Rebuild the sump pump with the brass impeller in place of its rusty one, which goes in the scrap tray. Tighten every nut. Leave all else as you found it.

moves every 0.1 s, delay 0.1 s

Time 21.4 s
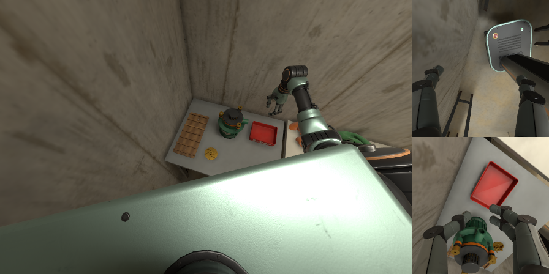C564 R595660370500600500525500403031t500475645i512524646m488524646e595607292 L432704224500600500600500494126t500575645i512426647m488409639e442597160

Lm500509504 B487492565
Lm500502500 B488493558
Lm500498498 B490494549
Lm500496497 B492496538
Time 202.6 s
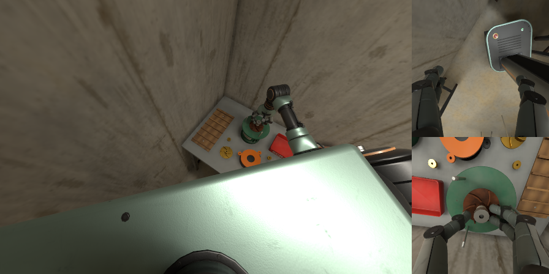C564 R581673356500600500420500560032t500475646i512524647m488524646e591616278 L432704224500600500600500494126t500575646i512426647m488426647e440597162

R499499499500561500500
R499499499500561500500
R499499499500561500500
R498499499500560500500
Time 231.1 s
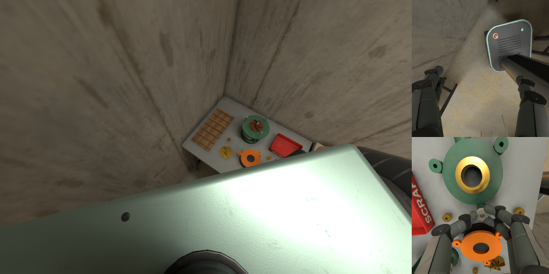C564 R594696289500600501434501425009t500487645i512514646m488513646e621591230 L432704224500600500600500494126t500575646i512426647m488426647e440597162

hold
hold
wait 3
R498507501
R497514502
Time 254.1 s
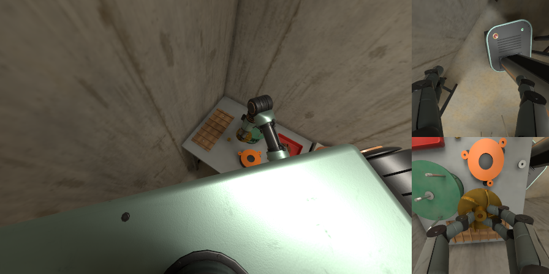C564 R555662335500600501436500424013t500484643i512519645m488509645e576626260 L432704224500600500600500494126t500575646i512426647m488426647e440597162

R548491542
R545500541
R537506535
R526508525
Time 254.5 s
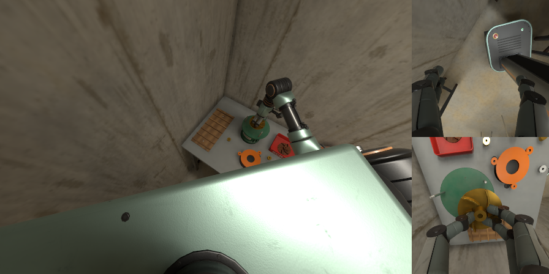C564 R576660353499600500435499424013t500484643i512519645m488509645e594614277 L432704224500600500600500494126t500575646i512426647m488426647e440597162

R514510514
R506512505
R500514500
R499513498
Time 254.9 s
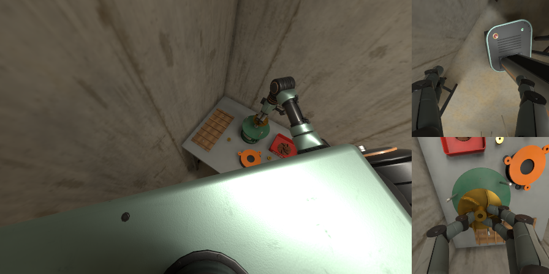C564 R581665357500600500435500424013t500484643i512519645m488509645e594614279 L432704224500600500600500494126t500575646i512426647m488426647e440597162

R499508498
R500502499t500534480i500466482m500470482
hold
hold
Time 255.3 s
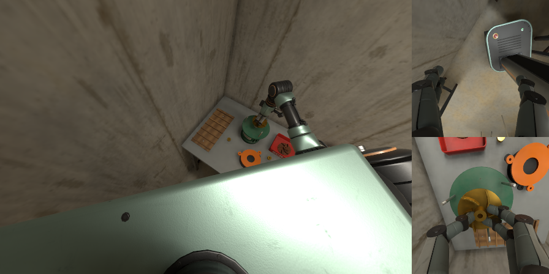C564 R581668357500600500435500424013t500483643i512519645m488509645e593615278 L432704224500600500600500494126t500575646i512426647m488426647e440597162

hold
hold
R498497499
R498497498
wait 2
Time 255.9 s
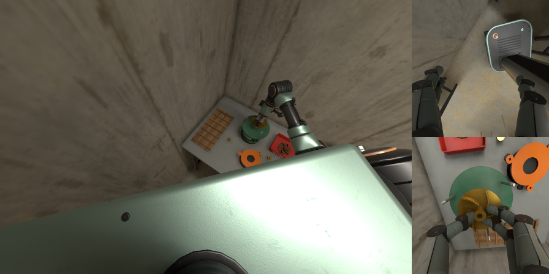C564 R580668357500600500435500424013t500483643i512519645m488509645e593615278 L432704224500600500600500494126t500575646i512426647m488426647e440597162

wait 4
R498500499499500499500
R498502499
R497505500499500499500
R499507500
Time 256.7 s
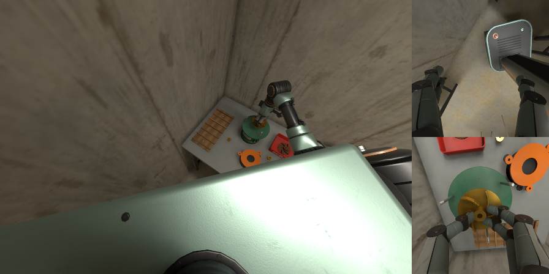C564 R580669357500600499435500424013t500483643i512519645m488509645e591615279 L432704224500600500600500494126t500575646i512426647m488426647e440597162

R499509499
R500509499
R500507499
R500505499
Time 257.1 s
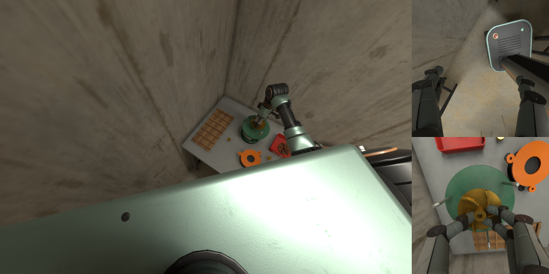C564 R580674357501600499435500424013t500483643i512519645m488509645e589616279 L432704224500600500600500494126t500575646i512426647m488426647e440597162

R499505499
R499506499
R499504499
hold
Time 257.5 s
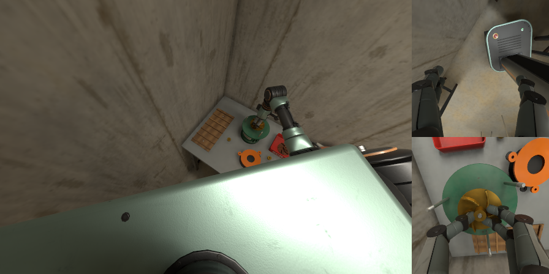C564 R580676357501600499435500424013t500483643i512519645m488509645e588617279 L432704224500600500600500494126t500575646i512426647m488426647e440597162

Rt500534481i500466481
hold
R500498499
R500502499
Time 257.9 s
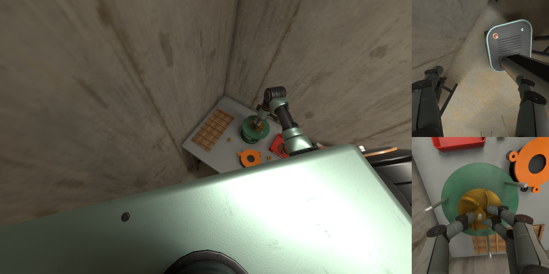C564 R580677357501600499435500424013t500483643i512518645m488508645e588617279 L432704224500600500600500494126t500575646i512426647m488426647e440597162

R500506499
R499508499
R499507500
R499504500
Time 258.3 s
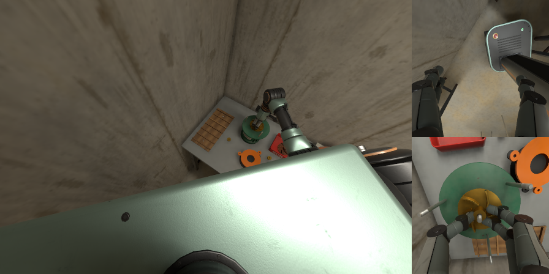C564 R580679357501600499435500424013t500483643i512518645m488508645e587617278 L432704224500600500600500494126t500575646i512426647m488426647e440597162

R500500499
hold
hold
R500500499t500527487i500473487m500477488
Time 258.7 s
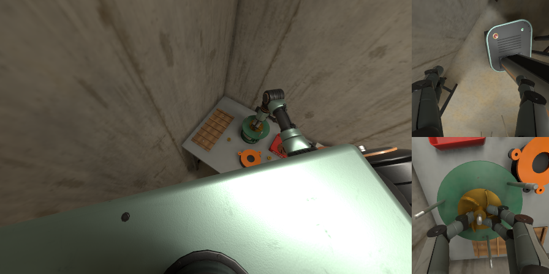C564 R580681357501600499435500424013t500483643i512518645m488508645e587618279 L432704224500600500600500494126t500575646i512426647m488426647e440597162

Rt500510497i500490497m500492497
Rt500499500i500501500m500501500
Rt500498500i500502500m500502500
Rt500497500i500503500m500503500
Rt500497500i500503500
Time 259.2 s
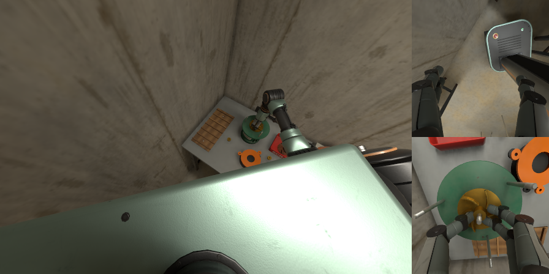C564 R580680357501600499435500424016t500482643i512520646m488510645e587618279 L432704224500600500600500494126t500575646i512426647m488426647e441597162

Rt500496500
Rt500496501i500503500m500502500
Rt500495501i500504500
Rm500503500
Rt500495501i500505501
Rt500494501
Rt500494502
Ri500506502m500503501
R500498500t500493502i500507502
R500487500t500493502
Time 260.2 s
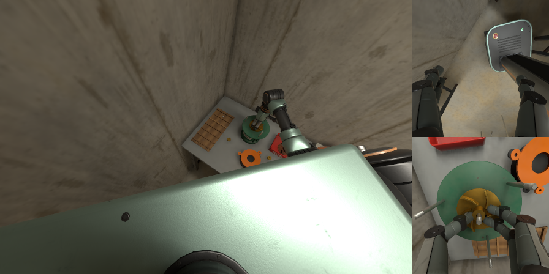C564 R580680357501600499435500424019t500480643i512520645m488513645e587618279 L432704224500600500600500494126t500575646i512426647m488426647e440597162

R500475500t500493502i500507502
R501466500t500496501i500501500
R500465498t500502501i500497500m500507501
R501472493
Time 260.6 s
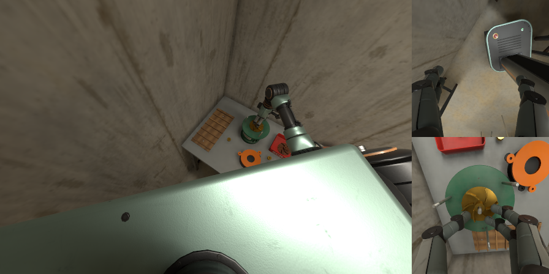C564 R580669357501600499435500424029t500474645i512525646m488516645e591616279 L432704224500600500600500494126t500575646i512426647m488426647e440597162

R502480485m500507501
R505485472500500500500t500501500
R508486459
R511491446
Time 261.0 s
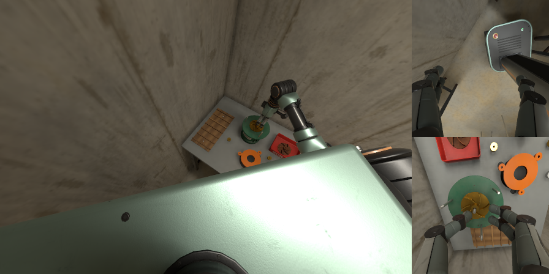C564 R582662346502600499435501424029t500477645i512523646m488522646e602612270 L432704224500600500600500494126t500575646i512426647m488426647e441597161

R512499439
R511514439500500501500t500499500
R510529442
R510540450
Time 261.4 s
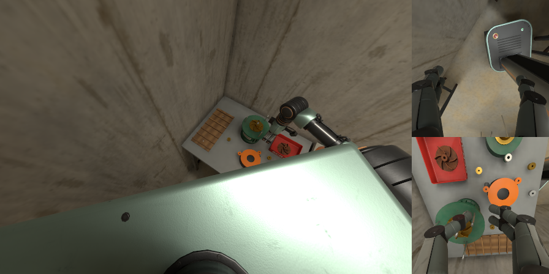C564 R585667323501600500435501424029t500476645i512523646m488522646e622595255 L431704224500600500600500494126t500575646i512426647m488426647e440597162

R510546455500500501500
R511547456
R511544454
R511537455
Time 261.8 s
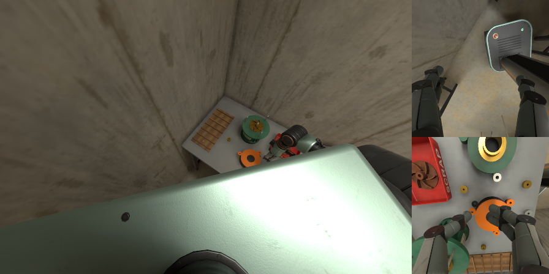C564 R590686304500600500435500424030t500476645i512523646m488522646e623593240 L432704224500600500600500494126t500575646i512426647m488426647e440597162

R510530458
R508521467
R505513477
R503507488
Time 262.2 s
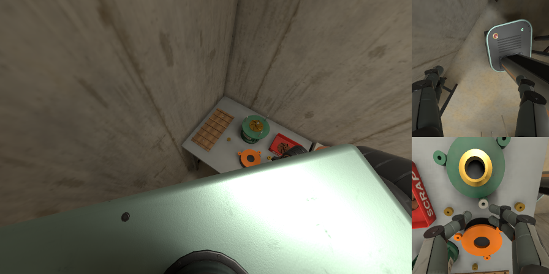C564 R593695290500600500436500424030t500476645i512523646m488522646e621592231 L432704224500600500600500494126t500575646i512426647m488426647e440597162

hold
hold
R499499501500500500500
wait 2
R500499500
hold
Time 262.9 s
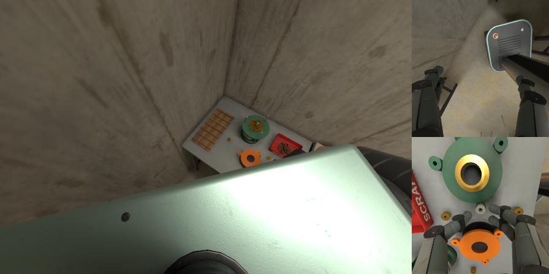C564 R593696289500600500435500424030t500476645i512523646m488522646e621592230 L432704224500600500600500494126t500575646i512426647m488426647e440597162

hold
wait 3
R499500501
hold
R499500501
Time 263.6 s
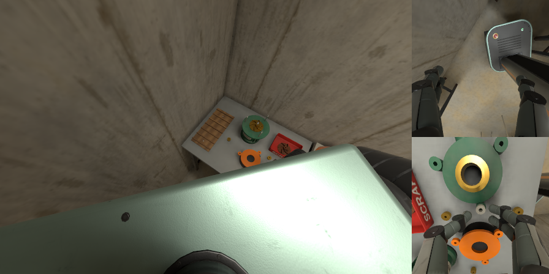C564 R594696289500600500435500424030t500476645i512523646m488522646e621592230 L432704224500600500600500494126t500575646i512426647m488426647e440597162

hold
hold
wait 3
R499509502
R498517504
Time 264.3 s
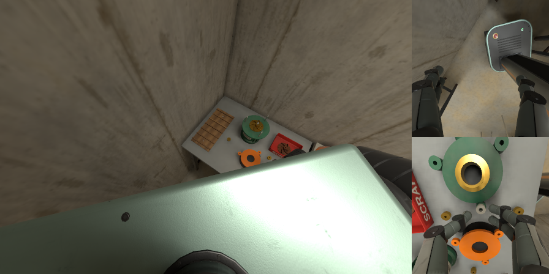C564 R593697289500600500435500424030t500476645i512523646m488522646e619593230 L432704224500600500600500494126t500575646i512426647m488426647e440597162

R497520503
R498517501
R499510500
hold
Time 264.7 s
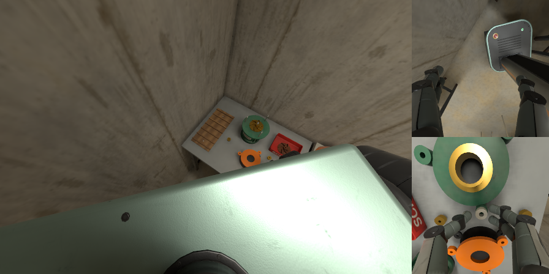C564 R593704290500600500435500424030t500476645i512523646m488522646e614600228 L432704224500600500600500494126t500575646i512426647m488426647e440597162

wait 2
Rt500505500i500495500m500495500
R499500500
hold
Rt500505500i500495500m500495500
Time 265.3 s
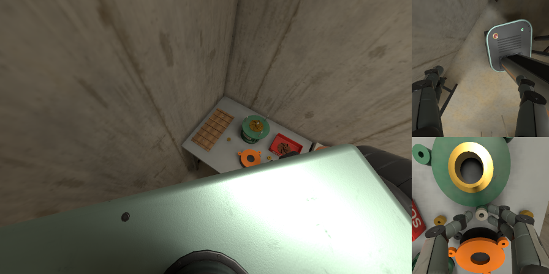C564 R593705290500600500435500424022t500480645i512519646m488519646e613601228 L432704224500600500600500494126t500575646i512426647m488426647e440597162

Rt500505500i500495500m500495500
hold
Rt500505500i500501500m500495500
Rt500500501m500495500
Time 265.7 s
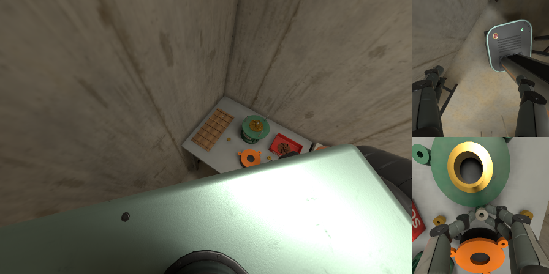C564 R593705290500600500435500424014t500484645i512517647m488514647e613601228 L432704224500600500600500494126t500575646i512426647m488426647e440597162

Rt500509496i500491497m500493497
Rt500517492i500484494m500488494
R500496501t500512494i500488496m500492496
R500489502t500513494i500488496m500490496
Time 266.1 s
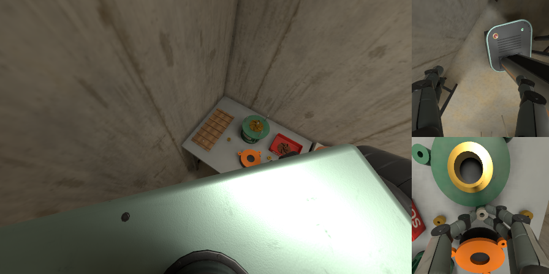C564 R593704290500600500435500424010t500486645i512516646m488513646e613601228 L432704224500600500600500494126t500575646i512426647m488426647e440597162

R499482506t500515493i500486495m500488495
R497479513t500517492i500485494m500487494
R494474523
R492466532
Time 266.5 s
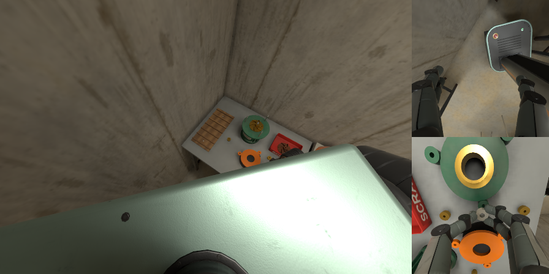C564 R593699292500600500436500424010t500487645i512515646m488512646e617597230 L432704224500600500600500494126t500575646i512426647m488426647e440597162

R492458538
R492454540
R491452541
R491453541
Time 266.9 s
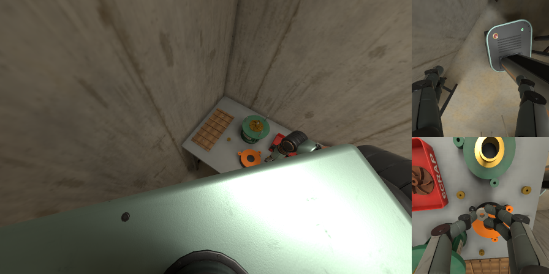C564 R589680308500600500436500424009t500487645i512515646m488512646e625590247 L432704224500600500600500494126t500575646i512426647m488426647e440597162

R491457544
R491462548
R491470554
R490481557t500518491i500485494m500487494
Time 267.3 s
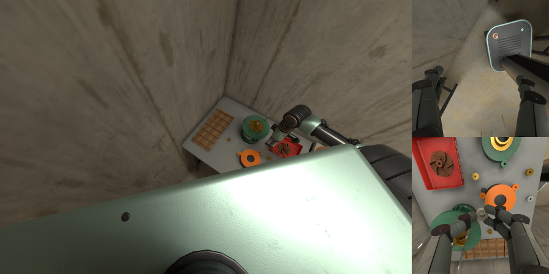C564 R587665325500600500435500424009t500487645i512515646m488512646e624592256 L432704224500600500600500494126t500575646i512426647m488426647e440597162

R489493556501501500500
R489502554t500520490i500482493m500485494
R491508546t500522488i500480492m500483492
R493509534t500524487i500480491m500482492
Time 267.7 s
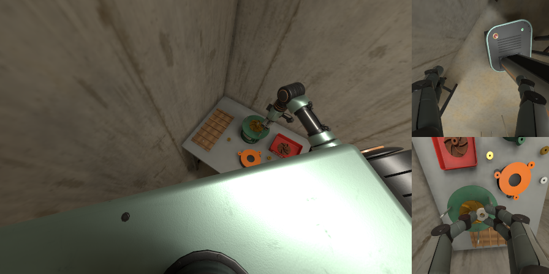C564 R583661347499600500435500424009t500487644i512515646m488512646e605610271 L432704224500600500600500494126t500575646i512426647m488426647e440597162

R496511520i500480491
R498513509t500521489i500482492m500484493
R500514501500500500500t500516492i500486494m500488495
R500514499
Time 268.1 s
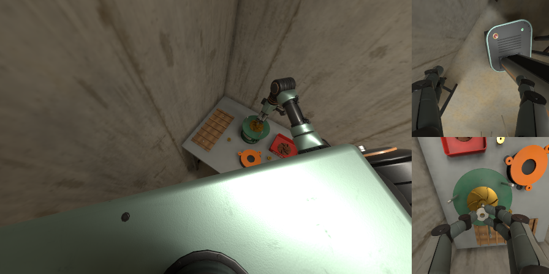C564 R582666357500600500435500424009t500487644i512515646m488512646e594614279 L432704224500600500600500494126t500575646i512426647m488426647e440597162

R500511499
hold
hold
R500499499
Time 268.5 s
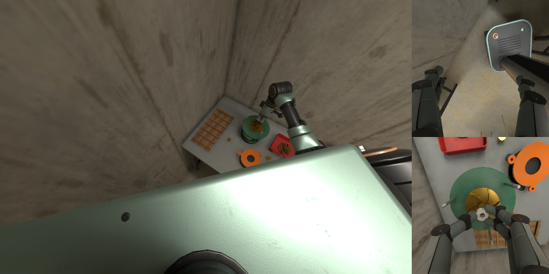C564 R582670358500600500435500424009t500487644i512515646m488512646e592615279 L432704224500600500600500494126t500575646i512426647m488426647e440597162

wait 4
R500499499
hold
hold
hold
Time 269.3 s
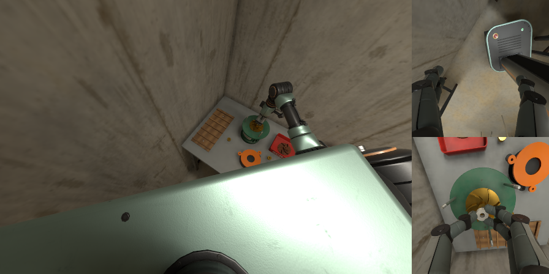C564 R582670357500600500435500424009t500487644i512515646m488512646e593615279 L432704224500600500600500494126t500575646i512426647m488426647e440597162

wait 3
R498500500499500500500
R497502500497500500500
R496504500
R497506499498500500500
R499508499
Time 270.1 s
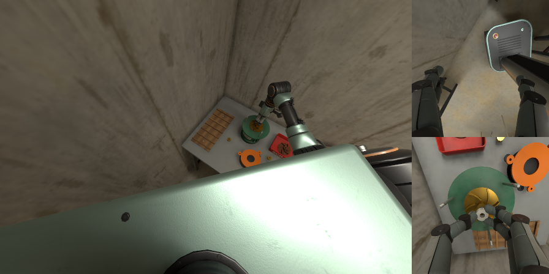C564 R581672358499600497435498424009t500487644i512515646m488512646e590615280 L432704224500600500600500494126t500575646i512426647m488426647e440597162

R500510499
R500509499
R500508499
R500506500
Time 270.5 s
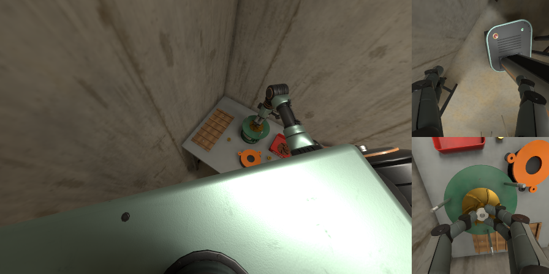C564 R581675357499600497435497424009t500487644i512515646m488512646e589616280 L432704224500600500600500494126t500575646i512426647m488426647e440597162

R500504500
hold
R500500499
hold
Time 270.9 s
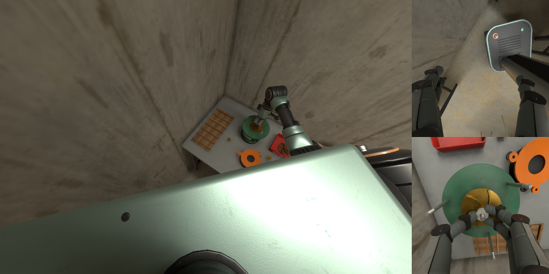C564 R581677358499600497435497424009t500487644i512515646m488512646e588616281 L432704224500600500600500494126t500575646i512426647m488426647e440597162

hold
Rt500508497i500492498m500494498
Rt500501500i500500501m500499500
Rt500499500i500502500m500501500
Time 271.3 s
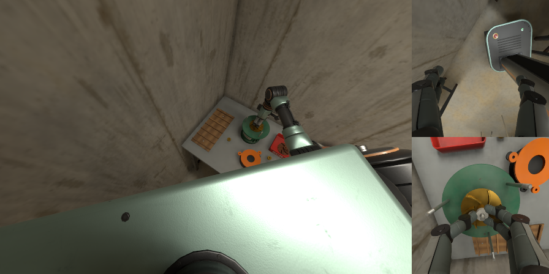C564 R581677358499600497435497424009t500487644i512515646m488512646e588616281 L432704224500600500600500494126t500575646i512426647m488426647e440597162

Rt500498500i500503500m500503500
Rt500497499i500504499m500504499
Rt500492500i500508500m500510500
Rt500489500i500510500m500512500
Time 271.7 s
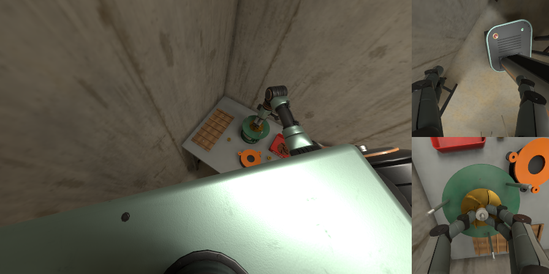C564 R581677358499600497435497424017t500483645i512519646m488516646e588616280 L432704224500600500600500494126t500575646i512426647m488426647e440597162

Rt500491501i500506500m500509501
Rt500493501
Rt500495501
hold
